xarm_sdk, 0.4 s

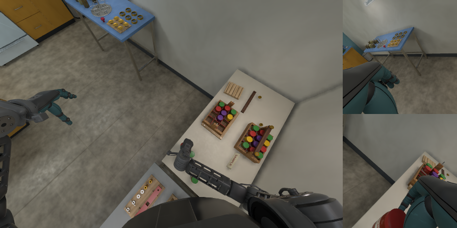R 262 -113 939, 0 0 -100, 76 -65 0, 25, tips 16 17 124, 14 69 125, 7 44 67, -10 40 60. L 460 363 1350, 0 0 -100, -100 0 0, 96, tips 15 12 123, 21 -106 124, 4 -106 125, -13 -107 122. Base. Camera 213 -9 1782, 33 -6 -94, -18 -98 0
right.set_servo_cartesian([261.9, -112.9, 938.9, -179.9, -0.1, 49.5])
right.set_gripper_position(219)
right.move_thumb(15.7, 16.9, 124.3)
right.move_index(14.4, 69.5, 125.2)
right.move_middle(6.6, 43.8, 67.5)
right.move_ring(-9.7, 40.2, 59.7)
left.set_servo_cartesian([460.3, 363.5, 1350.5, 180.0, 0.0, -90.0])
left.set_gripper_position(850)
left.move_thumb(15.1, 12.0, 123.1)
left.move_index(21.1, -105.7, 124.2)
left.move_middle(4.0, -106.2, 125.3)
left.move_ring(-12.5, -106.9, 121.5)
base.move(0.0, 0.0, 0.0)

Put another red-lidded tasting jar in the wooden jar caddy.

right.set_servo_cartesian([277.9, -165.6, 1016.6, -180.1, 0.1, 37.9])
right.set_gripper_position(86)
right.move_thumb(17.5, 44.2, 117.4)
right.move_index(18.6, 43.5, 116.4)
right.move_middle(6.6, 43.8, 64.5)
right.move_ring(-9.8, 41.2, 56.7)
left.set_servo_cartesian([460.3, 363.2, 1350.2, 180.0, 0.0, -90.0])
